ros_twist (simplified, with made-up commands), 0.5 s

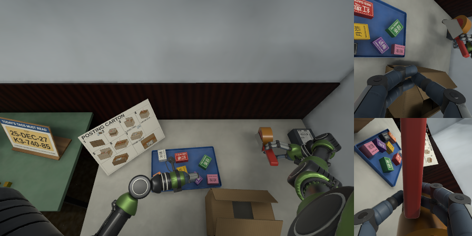R 461 -461 227, 23 94 -24, 40 13 91, 16, tips 0 -19 146, 12 16 147, -12 14 145. L 303 -69 306, 28 -62 -74, 2 -76 64, 0, tips 0 6 144, 12 -2 146, -12 -4 146. Base. Head 0 55. Camera 105 -3 1019, 57 0 -82, 0 -100 0

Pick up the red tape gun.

right_twist: {linear: {x: 0.123, y: -0.010, z: -0.011}, angular: {x: 0.29, y: 0.18, z: -1.10}}
right_gripper: {position: 0.001}
right_thumb: {thumb_x: 0.000, thumb_y: 0.000, thumb_z: 0.000}
right_index: {index_x: 0.000, index_y: 0.000, index_z: 0.000}
right_middle: {middle_x: 0.000, middle_y: 0.000, middle_z: 0.002}
left_twist: {linear: {x: 0.000, y: 0.000, z: 0.000}, angular: {x: 0.00, y: 0.00, z: 0.00}}
left_gripper: {position: 0.000}
left_thumb: {thumb_x: 0.000, thumb_y: 0.000, thumb_z: 0.000}
left_index: {index_x: 0.000, index_y: 0.000, index_z: 0.000}
left_middle: {middle_x: 0.000, middle_y: 0.000, middle_z: 0.000}
cmd_vel: {linear: {x: 0.000, y: 0.000}, angular: {z: 0.000}}
head: {pan: 0.00, tilt: 0.00}
